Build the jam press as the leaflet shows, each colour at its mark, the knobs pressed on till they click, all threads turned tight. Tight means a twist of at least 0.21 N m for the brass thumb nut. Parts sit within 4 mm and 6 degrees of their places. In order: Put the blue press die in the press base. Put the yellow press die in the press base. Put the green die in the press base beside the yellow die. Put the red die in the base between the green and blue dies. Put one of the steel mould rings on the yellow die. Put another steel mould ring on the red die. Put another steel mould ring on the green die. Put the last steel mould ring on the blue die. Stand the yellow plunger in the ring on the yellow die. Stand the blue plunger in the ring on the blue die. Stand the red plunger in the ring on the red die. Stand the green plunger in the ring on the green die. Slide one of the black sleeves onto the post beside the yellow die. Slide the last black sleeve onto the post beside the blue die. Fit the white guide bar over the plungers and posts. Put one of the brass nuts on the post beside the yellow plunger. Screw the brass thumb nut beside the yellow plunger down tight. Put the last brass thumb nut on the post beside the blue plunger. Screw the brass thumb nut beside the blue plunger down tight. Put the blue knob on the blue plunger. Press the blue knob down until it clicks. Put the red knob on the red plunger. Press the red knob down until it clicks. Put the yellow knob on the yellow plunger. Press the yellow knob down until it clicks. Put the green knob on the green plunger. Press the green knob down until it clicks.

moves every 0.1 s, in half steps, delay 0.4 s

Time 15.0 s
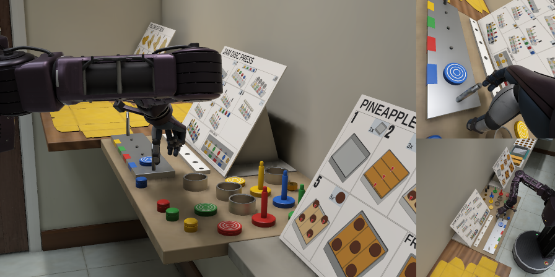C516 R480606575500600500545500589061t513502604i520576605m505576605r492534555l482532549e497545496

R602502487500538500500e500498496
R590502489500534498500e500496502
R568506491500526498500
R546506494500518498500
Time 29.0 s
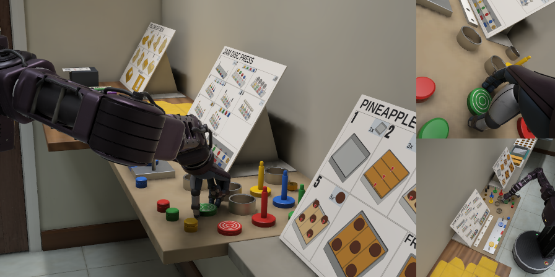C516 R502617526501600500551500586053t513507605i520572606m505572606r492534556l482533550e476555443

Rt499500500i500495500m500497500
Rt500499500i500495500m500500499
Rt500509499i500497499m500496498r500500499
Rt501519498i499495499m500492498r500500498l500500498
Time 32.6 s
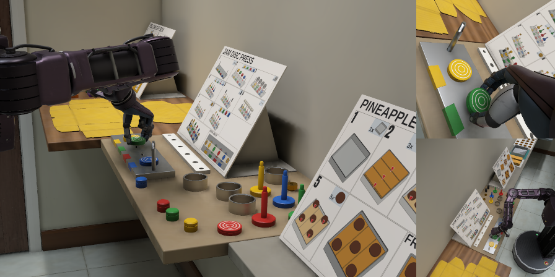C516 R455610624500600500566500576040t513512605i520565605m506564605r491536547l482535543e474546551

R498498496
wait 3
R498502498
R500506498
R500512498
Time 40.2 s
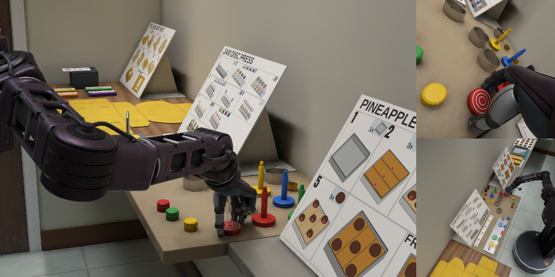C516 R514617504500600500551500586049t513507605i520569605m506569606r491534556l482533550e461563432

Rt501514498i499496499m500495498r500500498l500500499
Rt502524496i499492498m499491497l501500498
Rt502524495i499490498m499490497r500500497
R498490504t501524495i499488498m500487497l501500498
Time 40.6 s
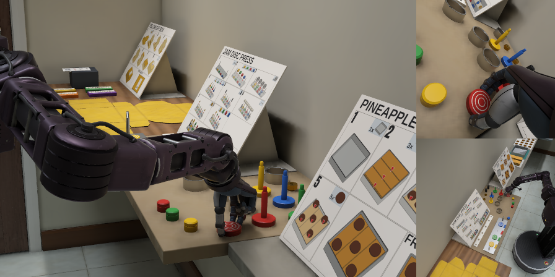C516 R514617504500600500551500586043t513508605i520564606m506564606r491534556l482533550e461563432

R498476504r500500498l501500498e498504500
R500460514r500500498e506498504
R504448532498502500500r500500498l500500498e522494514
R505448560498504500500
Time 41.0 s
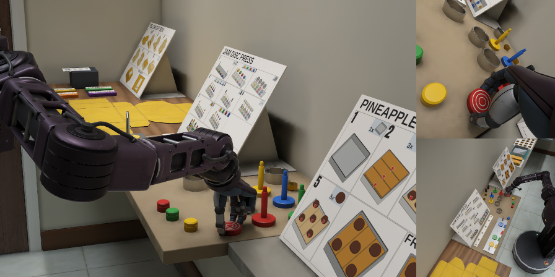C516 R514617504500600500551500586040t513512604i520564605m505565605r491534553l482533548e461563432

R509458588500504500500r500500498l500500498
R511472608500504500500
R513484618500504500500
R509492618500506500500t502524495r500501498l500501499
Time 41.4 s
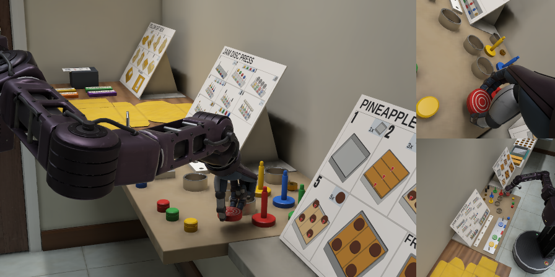C516 R514609507500600500552500586040t512511604i520564605m506564605r492534551l482533546e463563433

R505496618
R495498618502504500500
R485500616500504500500
R471500612500504500500
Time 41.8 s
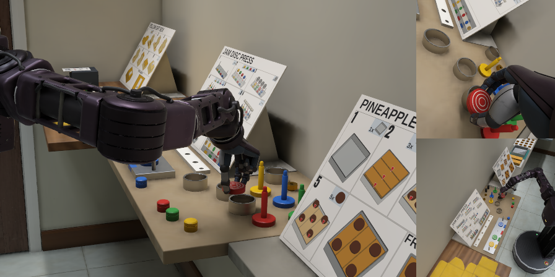C516 R517604527500600499554501584040t512511604i520564605m506564605r492533549l482533544e477555444

R459500610500504500500
R447500604502506500500
R435500597
R425498591502504498500
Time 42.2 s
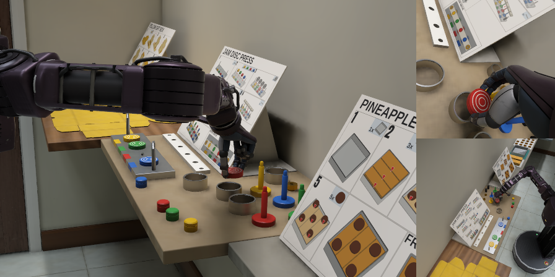C516 R516604550500600499557501582040t513511604i520564605m506564605r492534548l482534543e490546464

R419498585500504498500
R415498581500504500500e501488600
R409500577502504500500e495488600
R407500571502504500500
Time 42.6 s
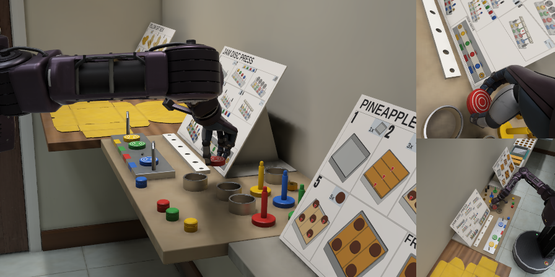C516 R505605570500600499559501581040t513511604i520564605m506564605r492534548l482534543e496542483

R403500571502504500500
R405502569500504500500e473488606
R405504571500504500500e463492612
R409508567500504500500e459498604
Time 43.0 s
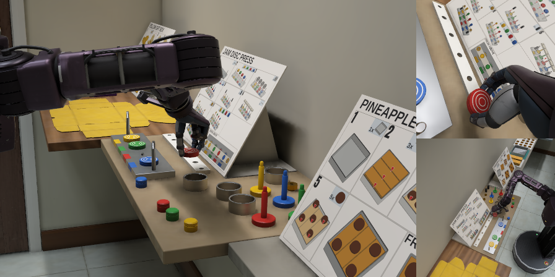C516 R489604585500600500561500579040t513511604i520564605m506564605r492534548l482534543e496540503

R417512559500504500500e457506592
R438518545e461502572
R460522528500502500500
R480518512
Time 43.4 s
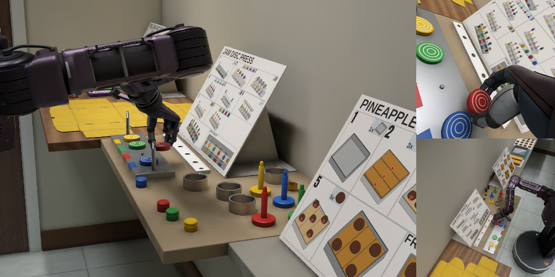C516 R471605599500600500564500577040t513511604i520564605m506564605r492534548l482534543e492539524

R492510504
hold
hold
hold
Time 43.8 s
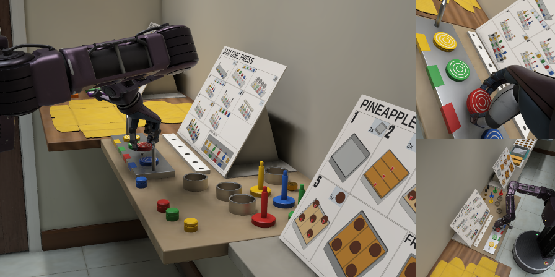C516 R461609607500600499565501576040t513511604i520564605m506564605r492534548l482534543e484540538

hold
hold
R496500496t503524495r500501499l500501499
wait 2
R498498500
hold
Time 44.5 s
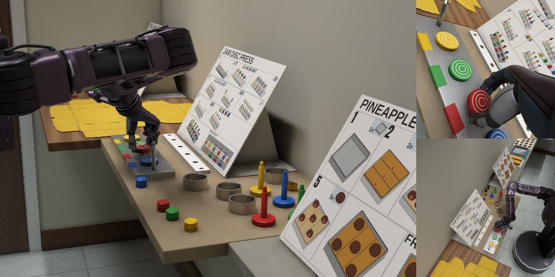C516 R460610607500600500565500576040t513511604i520564605m506564605r492534548l482534543e484541539

hold
R500500502
R504502504
R502504504
R500504502
R498506500
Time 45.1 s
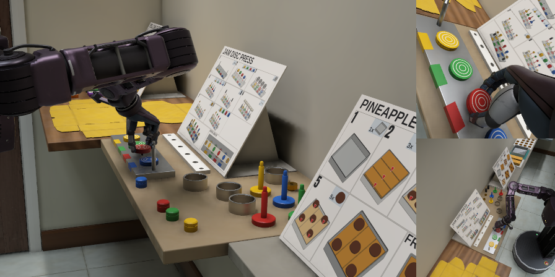C516 R460610607500600500565500576040t514511605i520564605m506564605r492535547l482535543e484541539

R498510500
R498512500
R498510500
R498506500
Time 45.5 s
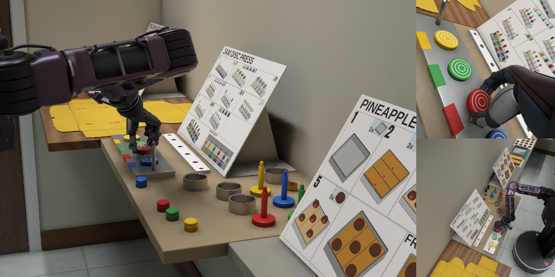C516 R461611607500600500565501576040t514511605i520564605m506564605r492535547l482535543e484542539

hold
hold
Rt500518497i499492499m499491498r500501500
R498500500t500506500i500497500m500497500
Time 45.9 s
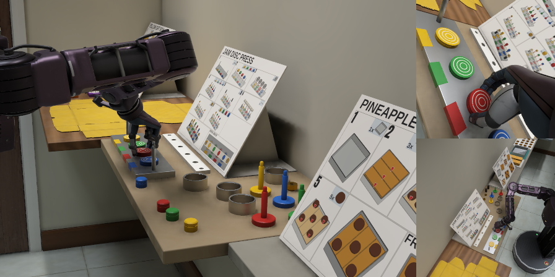C516 R461612607500600500565500576040t514511605i520563605m506564605r492535547l482535543e484543539

R498498500t500499500i500501500m500501500r500499500
R498494500t500497500i500503500m500503500r500499500
R498482500t500496500i500505500m500505500
R498466498500502500500t500487499i500515499m500516499r500500503l500499503
R504442492t499491500i500513500m500513500r500499503e500452488
R510426482500504498500t499495500i499508500r500499506l500499505e498428480
R524422466500506498500l500499502e506426460
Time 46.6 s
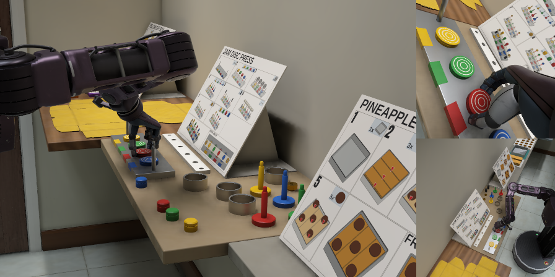C516 R461613607500600500565500576044t514508605i521565605m506565606r492535547l482535542e484543539

R536430446500508500500r500499503l500500501e519442436
R553448428500508500500t500501500r500500503l501499503e531464414
R561464417498508500500e535480400
R565478413498508500500e533494396
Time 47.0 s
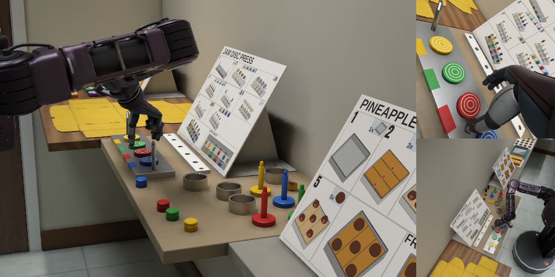C516 R462603606500600500566500575068t513498605i520579605m506579606r492534551l482534546e484535537

R567488411498508500500e529502390
R567500409500508500500e525514386
R567510409500508500500e519522384
R565524413500508500500e513536392
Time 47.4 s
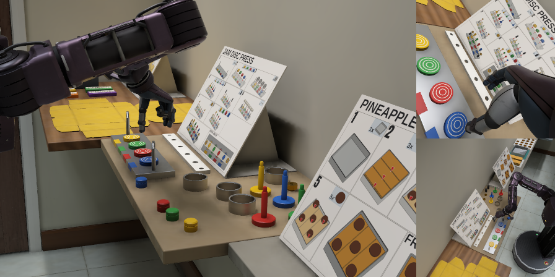C516 R471592594500600500570500571067t513500605i520579605m506580606r492533555l482532549e489527522

R559534421498506500500e507544404
R547550436498506498500
R532558452498506498500
R516556474
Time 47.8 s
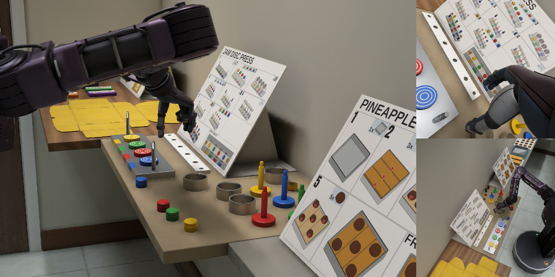C516 R485592576500600500574500568067t513500605i520579605m506580606r492534556l482532550e494529500

R506540490500504500500
R502522498
R500508500
hold
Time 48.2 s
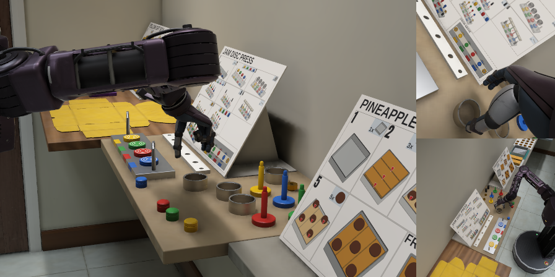C516 R495600563500600500576500565067t513500605i520579605m506580606r492534556l482532550e495537485

hold
R498508500
R496520500
R498532500
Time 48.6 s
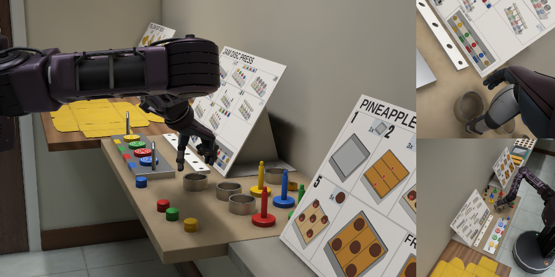C516 R496606561500600500577500563067t513500605i520579605m506580606r492534556l482532550e496540484

R498536502
R498532502
R498524500e502522498
R498514500
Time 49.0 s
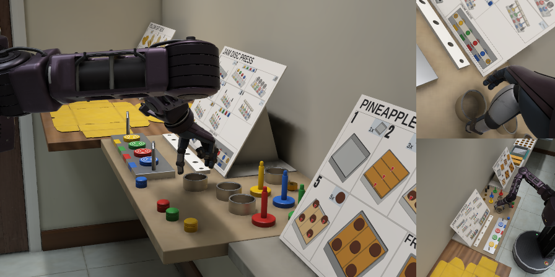C516 R496608561500600500577500563067t513500605i520579605m506580606r492534556l482532550e496541485

hold
hold
hold
Rt500504500i500495500m500496500
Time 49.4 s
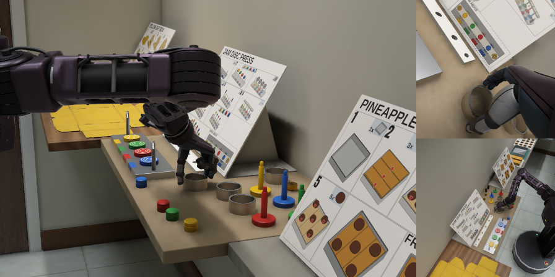C516 R496614561500600500578500563067t513500605i520579605m506580606r492534556l482532550e496544486

R496498500
Rt500504500i500496500m500496500
Rt500504500i500495500m500495500
Rt500504500
Rt500504500i500495500m500495500
Rt500504500i500501500m500495500
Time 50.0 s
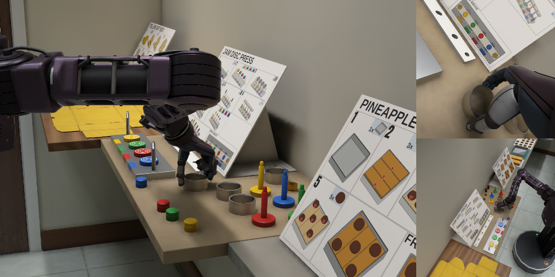C516 R496615561500600500577500563061t513502605i520575605m506577606r492534556l482532550e496545486

Rt500499500m500498500
Rt500508500i500496500m500496499r500500499
Rt500517498i500491499m500492498r500500497l500500498
Rt501524496i499488499m499489497
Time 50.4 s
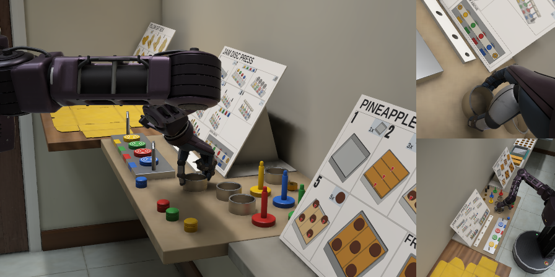C516 R496615561500600500578500563052t513506605i520571605m506571606r492534556l482532550e496545486

Rl501500498
R498488500t501524496i499488499m500487497r500500498l501500498
R500472500r500500498
R496450506r500500498l500500498
R488428518500502500500r499500498l500500498
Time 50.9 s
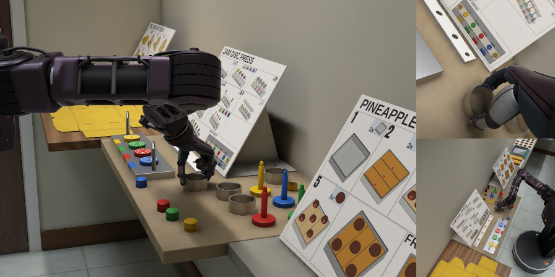C516 R495615561500600500578500563049t513508604i520570605m505570605r492534553l482532548e496545486

R476418540
R461424564500502500500r500500498l500501498e499454566
R447440588500502500500e493442604
R439458599500504500500e483436624
